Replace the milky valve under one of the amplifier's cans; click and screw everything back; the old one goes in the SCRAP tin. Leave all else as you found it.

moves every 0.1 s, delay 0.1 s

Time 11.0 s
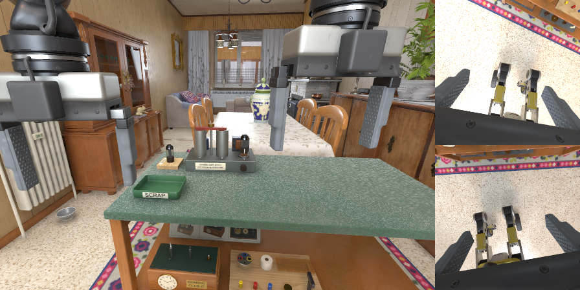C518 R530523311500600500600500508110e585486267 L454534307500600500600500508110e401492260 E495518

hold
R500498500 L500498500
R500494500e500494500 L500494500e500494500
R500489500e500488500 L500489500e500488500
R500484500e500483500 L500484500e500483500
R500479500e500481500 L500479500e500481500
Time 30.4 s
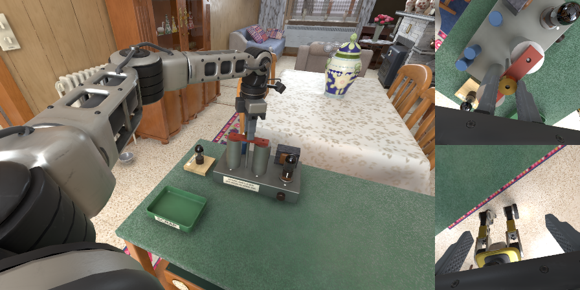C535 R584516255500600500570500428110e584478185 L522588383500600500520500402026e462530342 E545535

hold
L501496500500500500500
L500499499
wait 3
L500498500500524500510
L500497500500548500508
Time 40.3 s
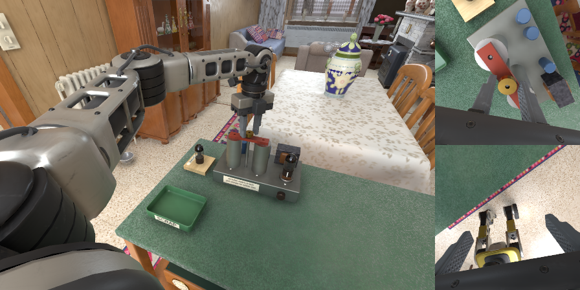C535 R584515255500600500570500428110e584478185 L522587383500600500598500518034e462532342 E545535

L500501500500554500500
L500500500500533500500
L500500500500511500500
hold
L500500500500500500500
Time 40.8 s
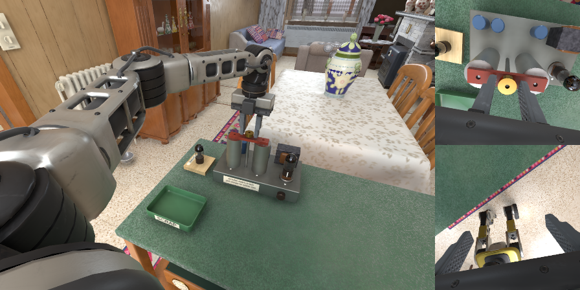C535 R584515255500600500570500428110e584478185 L522587383500600500590500456034e462532342 E545535

hold
L500500500500496500484
L500500500500475500500
L500500500500453500500
L500500500500443500500
L500499500500441500500
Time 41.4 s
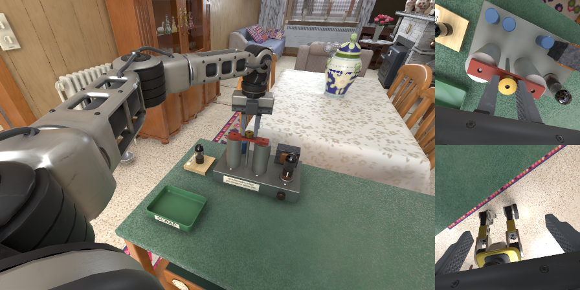C535 R584515255500600500570500428110e584478185 L522587383500600500600500503026e462532342 E545535

L500499499500442500500
L500499499500442500490
L500499499500441500500e499497500
L500499499500441500500
L500499500500442500500
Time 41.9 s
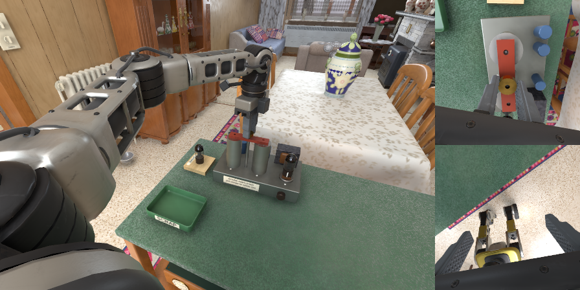C535 R584516255500600500570500428110e585478185 L522588383500600500540500592026e462532342 E545535

L500499500500442500500
L500499500500441500500
L500499500500441500500e501495500
L500498500500442500500
L500498500499442500500
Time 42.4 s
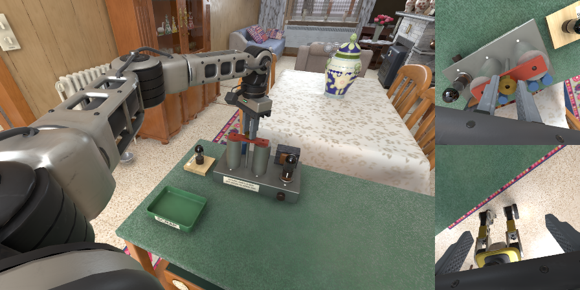C535 R584516255500600500570500428110e584479185 L522587383500600500435500576026e462531342 E545535

L500498500499441500500
L500498500500441500500
L500498500500442500500
L500498500500442500500
L500498500500441500500
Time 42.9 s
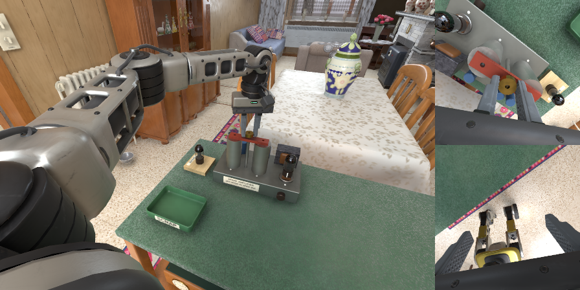C535 R584516255500600500570500428110e584478185 L522587383500600500403500475026e462531342 E545535

L500498500500441500500
L500498500500442500500
L500497500500442500500e501495500
L500497500499441500500
L500497500499445500500
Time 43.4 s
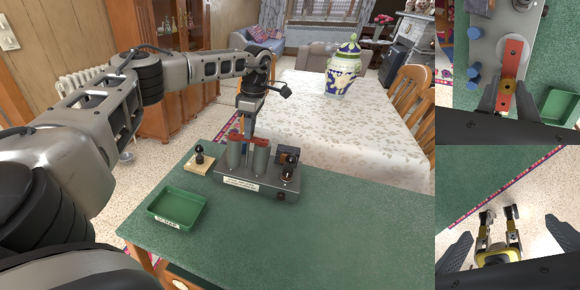C535 R584516255500600500570500428110e584478185 L522587383500600500480500402026e462530342 E545535

L500497500500466500500
hold
hold
L500497499500500500500
hold
L500497500500504500510
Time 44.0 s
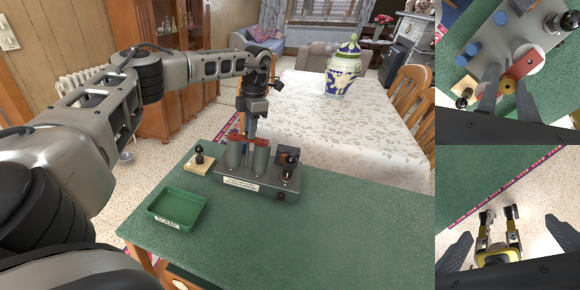C535 R584516255500600500570500428110e584478185 L522587383500600500522500402026e462530342 E545535

L500497500500525500508
L499499499500547500500
L499503499500556501500
L499502500500558501500
L500501500500559500500
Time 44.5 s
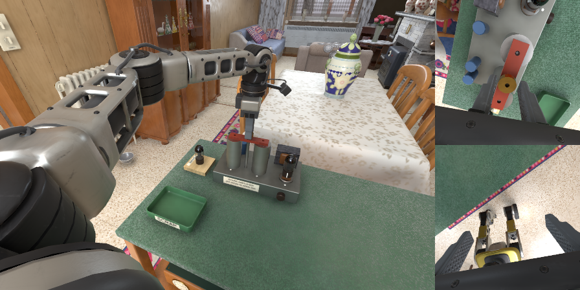C535 R584516255500600500570500428110e585479185 L522587383500600500453500412034e462531342 E545535

L500501500500559500500
L500501500500558500500
L500500500500558500500e501497500
L500500500500558500500
L500500500500559499500
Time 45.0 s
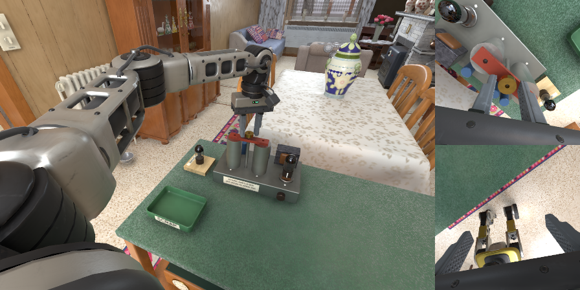C535 R584516255500600500570500428110e584479185 L522587383500600500400500504034e462531342 E545535

L500501500500559499500
L500501500500558500500
L500500500500558500500
L500500500500558500500
L499500500501558500500
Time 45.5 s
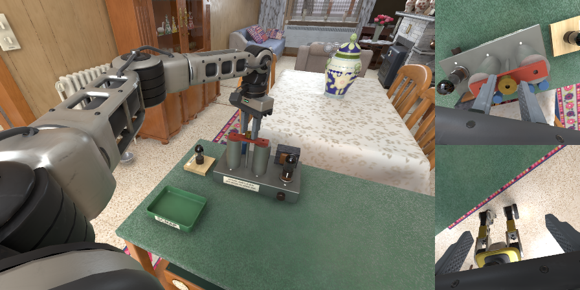C535 R584516255500600500570500428110e584478185 L522587383500600500460500592034e462532342 E545535

L500500500500559500500
L500500500500559500500
L500501500500558500500e500498500
L500501500500558500500
L500500500500558500500
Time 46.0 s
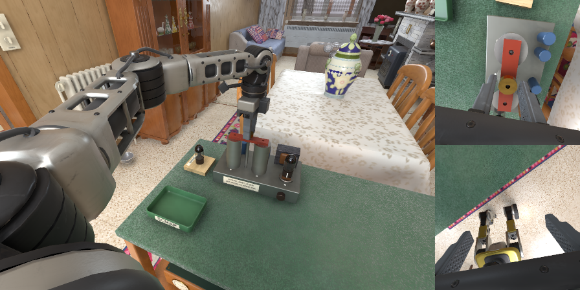C535 R584516255500600500570500428110e585478185 L522587383499600500565500576034e462532342 E545535

L500500500500558500500
L500500500500554500500
L500500500500534500500
hold
hold
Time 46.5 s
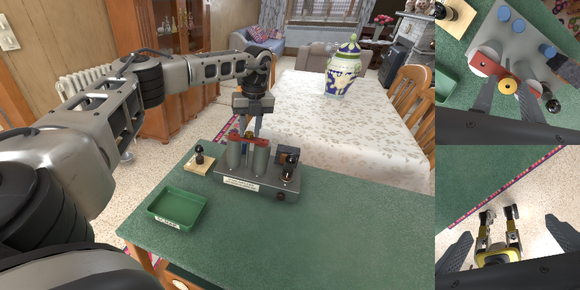C535 R584516255500600500570500428110e584478185 L522587383500600501600500500034e462533342 E545535

L500500500500500500500
hold
L500500500500496500485
L500500500499475500500
L500500500499453500500
L500500500500444500500
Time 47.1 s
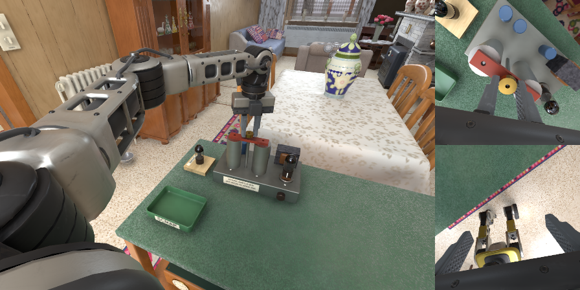C535 R584516255500600500570500428110e584478185 L522587383500600500597500526026e462533342 E545535

L500500500500442500500e498496499
L500500500500441500490
L500500500500441500500
L499500500500442500500
L499499500500442500500
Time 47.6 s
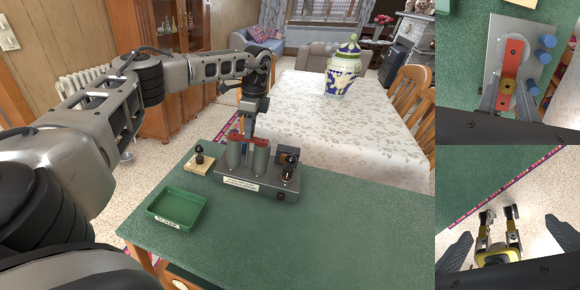C535 R584516255500600500570500428110e584478185 L522587383500600500519500598025e462532342 E545535

L499499500500442500500
L499499500500442500500
L499499500499441500500
L500499500499441500500
L500499500500442500500e501496500
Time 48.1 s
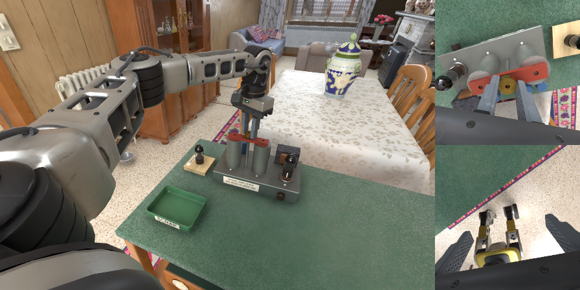C535 R584516255500600500570500428110e584478185 L522587383500600500420500560025e462532342 E545535

L500499499500442500500
L500499499500441500500
L500498499499441500500
L500498500499442500500
L500498500500442500500
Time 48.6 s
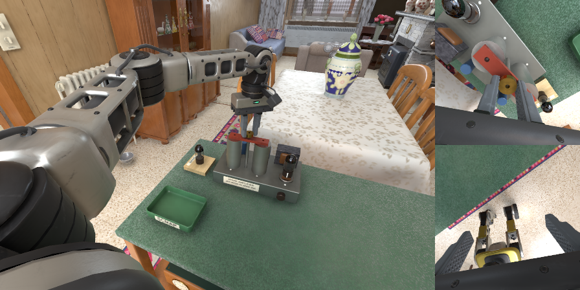C535 R584516255500600500570500428110e584478185 L522587383500600500411500454025e462531342 E545535

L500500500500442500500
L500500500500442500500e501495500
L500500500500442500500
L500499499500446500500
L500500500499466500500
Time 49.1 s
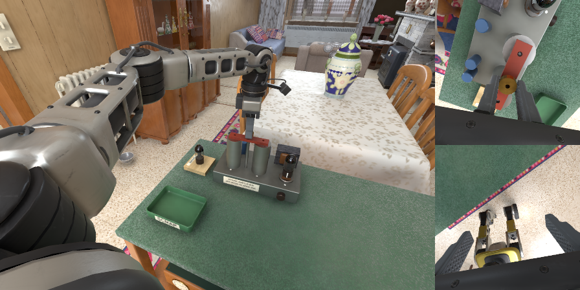C535 R584516255500600500570500428110e584478185 L522587383500600501501501400025e462530342 E545535

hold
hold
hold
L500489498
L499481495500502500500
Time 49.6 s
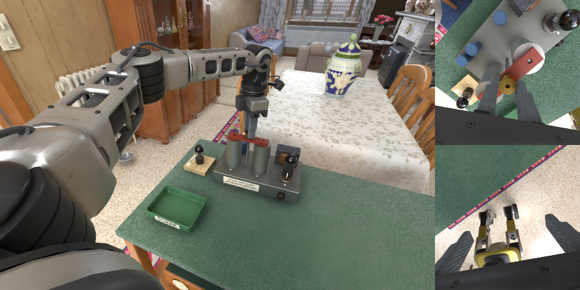C535 R584516255500600500570500428110e584478185 L522586383500600500520500402025e462529342 E545535

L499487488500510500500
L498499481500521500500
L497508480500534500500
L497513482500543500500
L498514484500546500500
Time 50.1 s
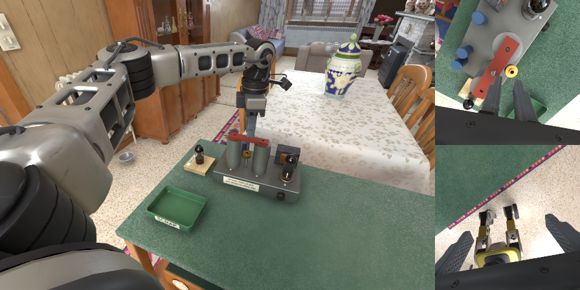C535 R584516255500600500570500428110e585479185 L521584375500600500480500402016e456529342 E545535

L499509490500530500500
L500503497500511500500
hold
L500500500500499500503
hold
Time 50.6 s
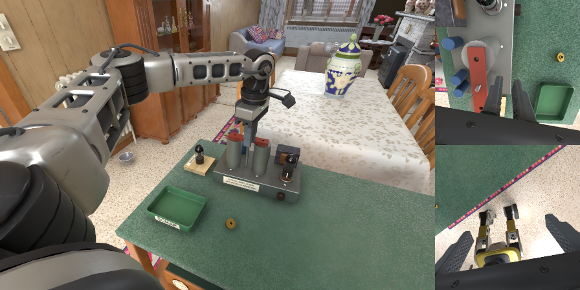C535 R584516255500600500570500428110e584479185 L520587371500600500446500416016e454531342 E545535

hold
L500500500
L500500498500502500527
L498502491499512498500
L495505484497522496500
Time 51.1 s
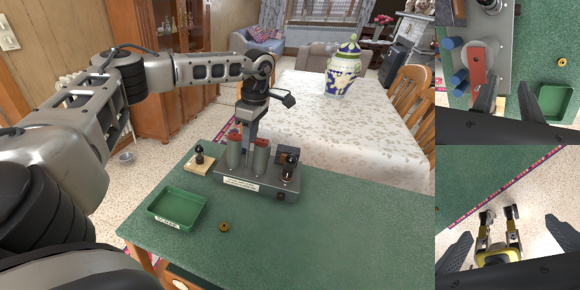C535 R584516255500600500570500428110e584479185 L520587370501600500443501418046e453531342 E545535

L493511478495532495500
L493515476493540495500
L493516477492544496500
L494515478491544497500
L493514480491544499500
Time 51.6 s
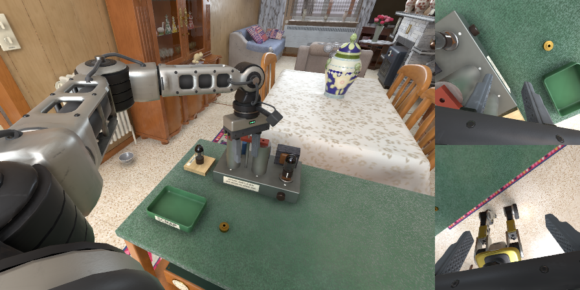C535 R584516255500600500570500428110e585479185 L516594358504599486404500473046e447536341 E545535

L492514481491545500500
L491513482491545501500e512503502
L491513484491544503500e517502502
L491513485492544505500
L490513486493544506500
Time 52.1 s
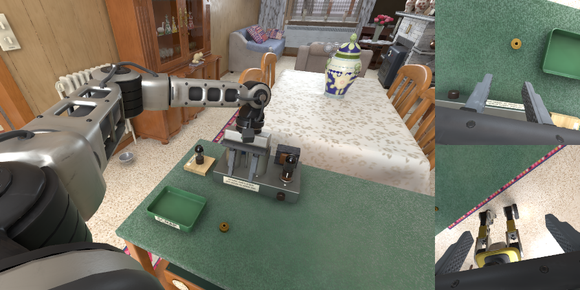C535 R584516255500600500570500428110e585479185 L512602348482595473417500555046e455538342 E545535

L490513487494544507500
L491513488495544508500
L491513488497544509500
L491514489498544509500
L492515489500544509500e516501499
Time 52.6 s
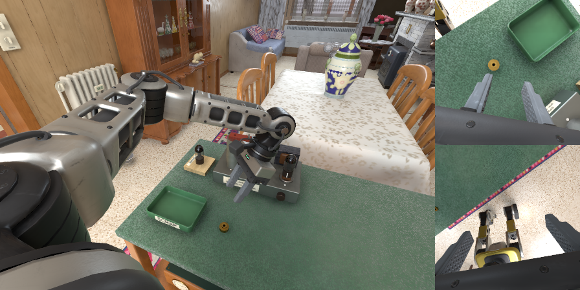C535 R584516255500600500570500428110e584478185 L506609341452588494487500599046e464541342 E545535

L493515489501544509500e514500499
L494516488503543508500e515503498
L495517486504540507500
L496516487503531505500
L497513490502521504500
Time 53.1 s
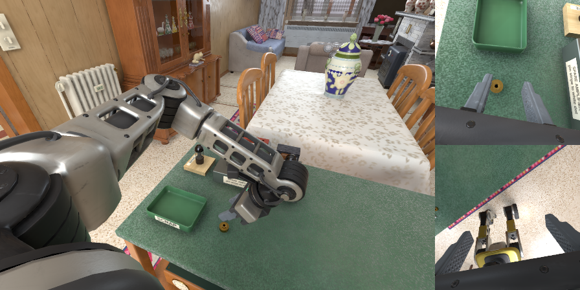C535 R584516255500600500570500428110e584478185 L503618334452578539563500578046e472543341 E545535

L498507494501511502500
hold
hold
L500501501
L499507502
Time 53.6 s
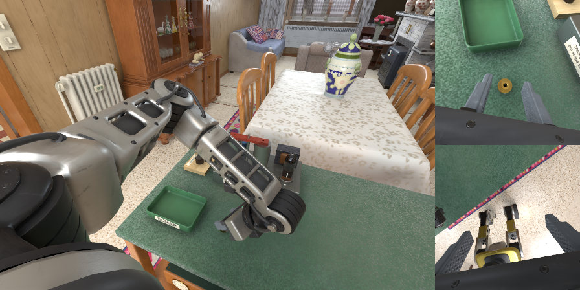C535 R584516255500600500570500428110e584478185 L502621332456577547573500568046e473544341 E545535

L497514503
L497517503
L498516502
L499513501
L500510501
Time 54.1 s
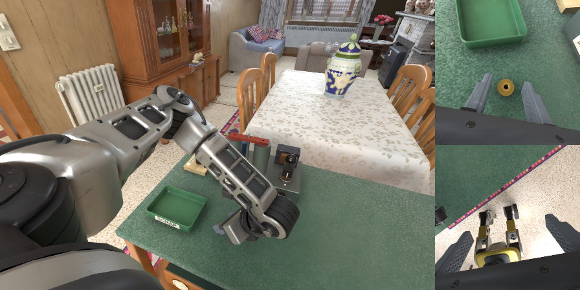C535 R584516255500600500570500428110e584478185 L501628334456577547573500568046e473548340 E545535

L500506499
hold
L500500500
hold
L500500501501500500472
hold
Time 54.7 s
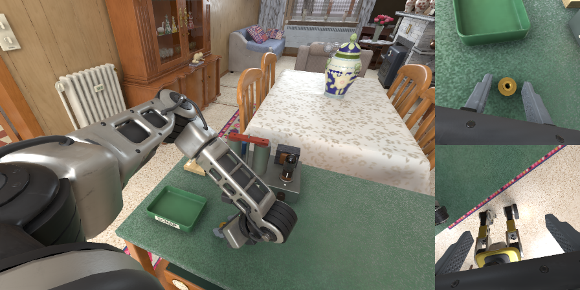C535 R584516255500600500570500428110e584478185 L501630334456577547573500568046e474549340 E545535

hold
hold
L500499500499500499500
L501493499497500497500
L504488498494500494500
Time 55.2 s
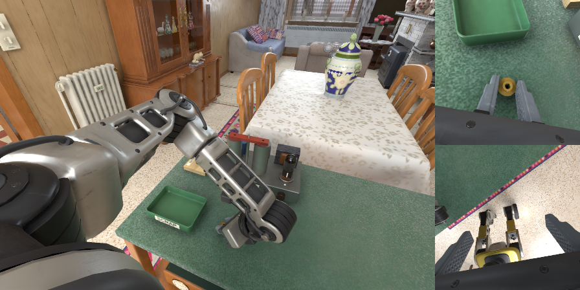C535 R584516255500600500570500428110e584478185 L501629334458578546573500568026e472548340 E545535

L509489496487500488500
L515493493481500483500
L517496492477499479500
L517498492475500477500
L517499492474500476500
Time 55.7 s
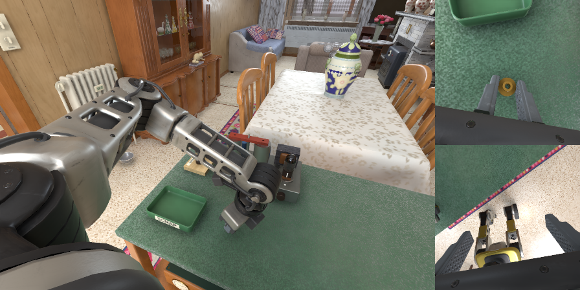C535 R584516255500600500570500428110e584478185 L509625330487598513573501568026e452543342 E545535

L517499492474500476500
L517500492474500476500
L517501492474500475500
L518501492474500475500
L519502492475500476500
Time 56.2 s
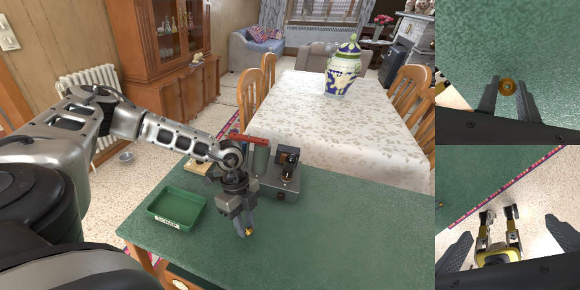C535 R584516255500600500570500428110e585478185 L518625325532588464574501568026e436547338 E545535

L518505492479499480500
L515508493483499484500
L509510496490500489500e507514499
L503510499495500495500
hold
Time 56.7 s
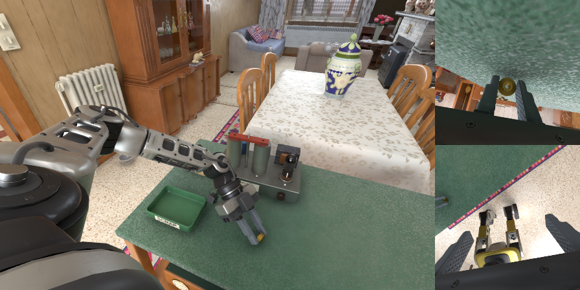C535 R584516255500600500570500428110e584478185 L525629323552564444573500568026e438555337 E545535

L499502499500500500500
hold
hold
L500500500500500500520
hold
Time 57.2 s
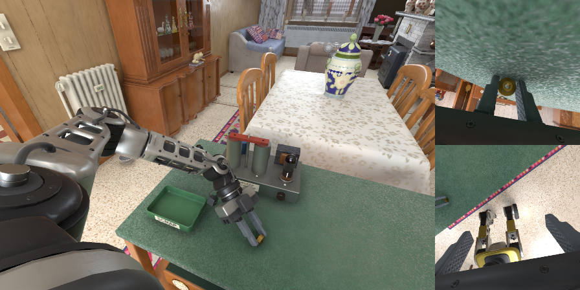C535 R584516255500600500570500428110e584478185 L525630323552564444573500568028e438555336 E545535

hold
hold
L500500500501500501500
L500499500505500505500
L500498500510500510500
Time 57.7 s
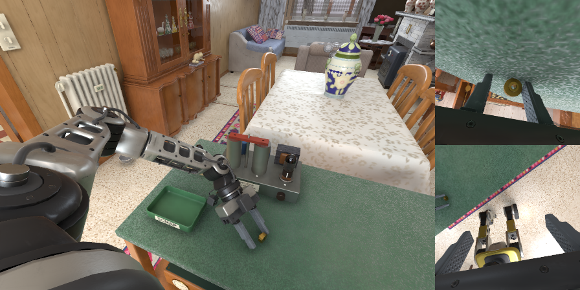C535 R584516255500600500570500428110e585478185 L525630323550568446573500568046e438554337 E545535

L500498499515500514500
L500498499519500518500
L500498500521500520500
L500499501521500520500
L500500501521500520500
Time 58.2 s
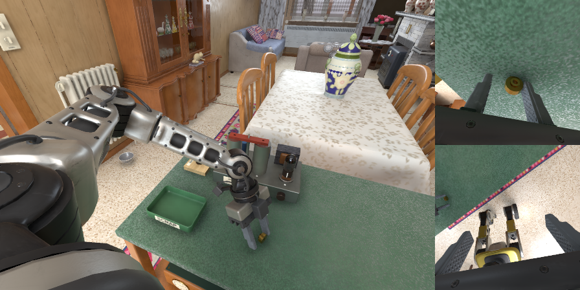C535 R584516255500600500570500428110e584478185 L525629322523594475573501568046e448545341 E545535

L501500500522500521500
L501499500522499521500
L501499500522499520500
L500500500522500520500e558495492
L500501500521500520500
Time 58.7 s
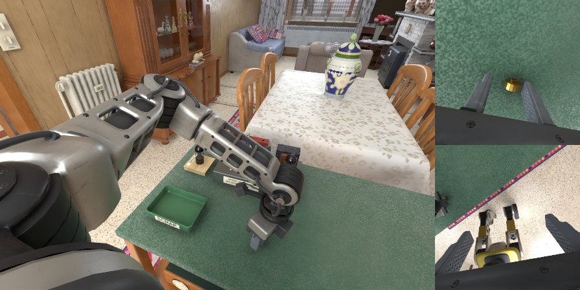C535 R584516255500600500570500428110e584478185 L525629322484597516573500568046e476541340 E545535

L501501500521500520500
L500502499520500519500
L499503500516500515500
L499504500511500510500
L500502500505500505500
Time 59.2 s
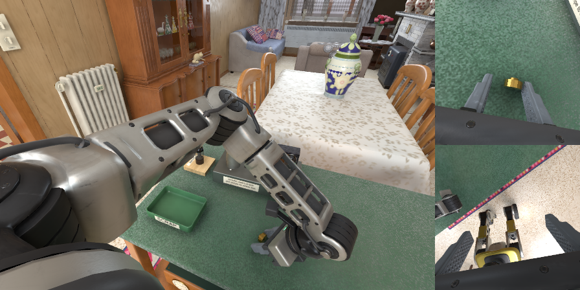C535 R584516255500600500570500428110e584478185 L525630322457578546573500569046e500546330 E545535

hold
hold
L503500502
L505500505
L504501504
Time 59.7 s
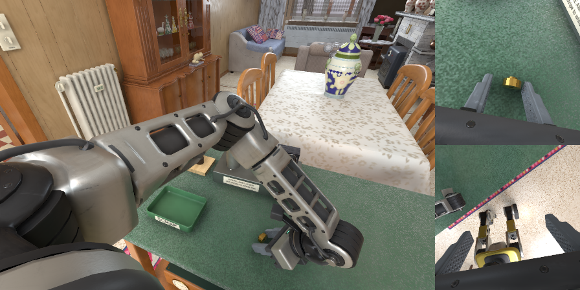C535 R584516255500600500570500428110e584479185 L526630323456577547573500568046e501546329 E545535

hold
hold
hold
L500500500500500500472
hold
hold
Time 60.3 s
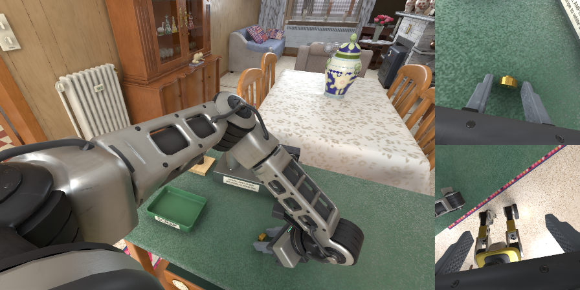C535 R584516255500600500570500428110e585479185 L527630324456577547573500569025e501546329 E545535

hold
L500498500498500498500
L500495499494500494500
L500494499487500488490
L501495499479500481500
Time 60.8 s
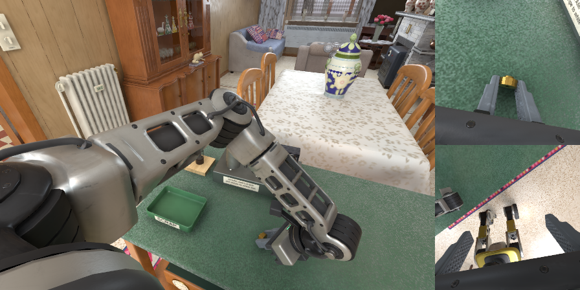C535 R584516255500600500570500428110e584479185 L527629323462583541573500568025e494543334 E545535

L501496500475500476500
L501498499473500475500
L502500499473500475500
L502501499473500475500
L501502498472500474500
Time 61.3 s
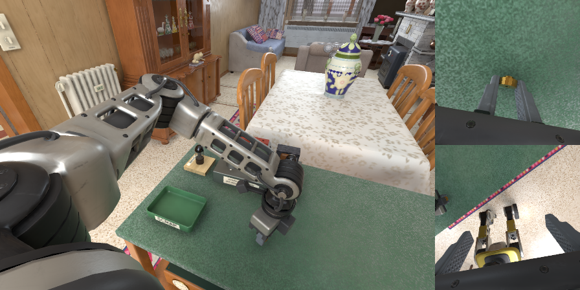C535 R584516255500600500570500428110e585479185 L527628323504600495573501568025e458543342 E545535

L501502499472500474500
L501502500473500475500
L500502501475499476500
L500503501480499480500
L501505501488500487500
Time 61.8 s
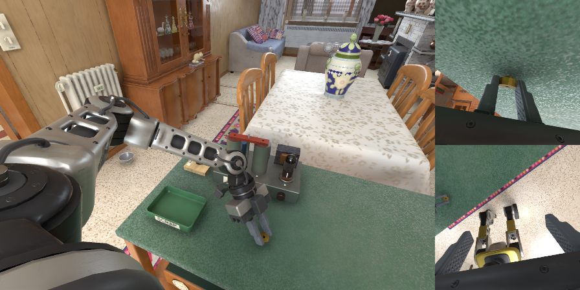C535 R584516255500600500570500428110e585479185 L527629323546573450573501568025e440554337 E545535

L501504500494500493500
L500502499
hold
hold
hold
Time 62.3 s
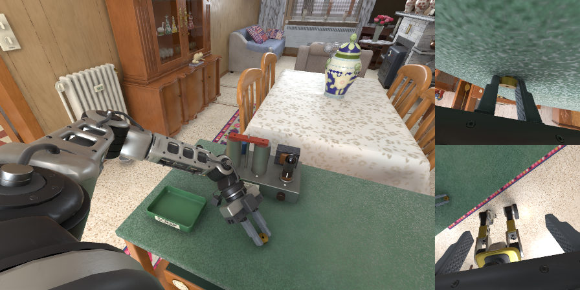C535 R584516255500600500570500428110e585479185 L528630323553564444573500568025e440557337 E545535

L500501500500500500517
hold
hold
hold
L500498500
L500487502500500501500
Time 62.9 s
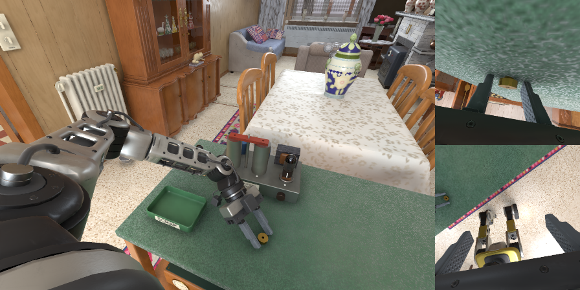C535 R584516255500600500570500428110e585479185 L528630323553564444573500568042e440557337 E545535

L500476506502499503500
L499467516505496506500e493475504
L498462527508494508500
L497462534510492511500
L497464538511491514500
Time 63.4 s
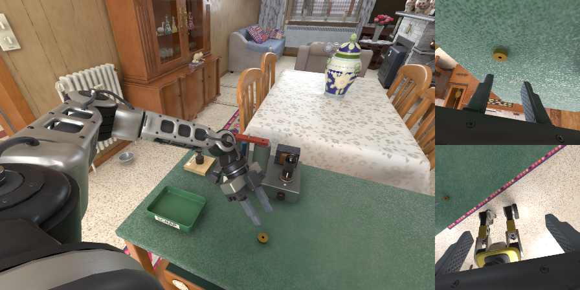C535 R584516255500600500570500428110e584478185 L527612334548576457566500575042e436545338 E545535

L497465541512490515500
L496467542513490516500
L495468543512489518500
L495468543511489518500
L495469544510490517500
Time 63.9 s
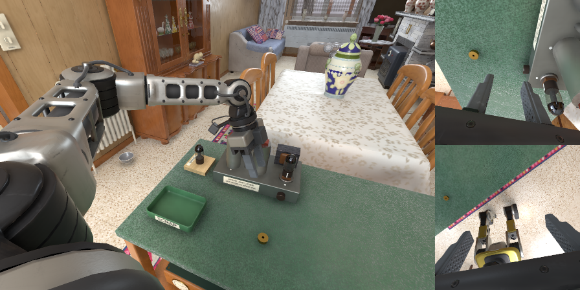C535 R584516255500600500570500428110e584478185 L524593358526595485550500587042e443535341 E545535

L495471545509491517500
L495474544507492515500
L496479542505493513500e535484501
L497492533504495509500
L498503521503497506500
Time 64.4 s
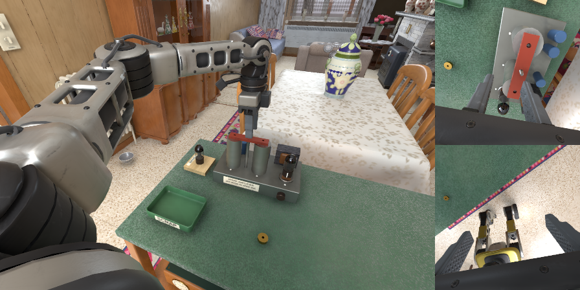C535 R584516255500600500570500428110e584478185 L522581380503600499536500593042e460527342 E545535

L499506510
hold
hold
L500501500
L500502501
L500511501
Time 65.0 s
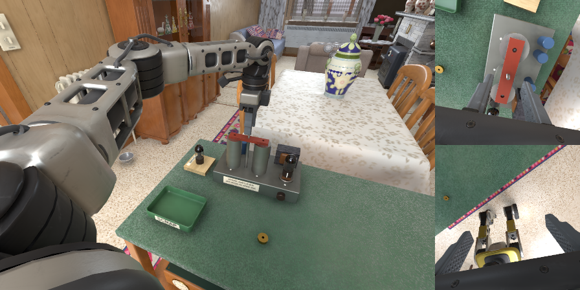C535 R584516255500600500570500428110e584478185 L522582383500600500535500594042e462527342 E545535

L501519500
L500521500
L500517500
L500509500
hold
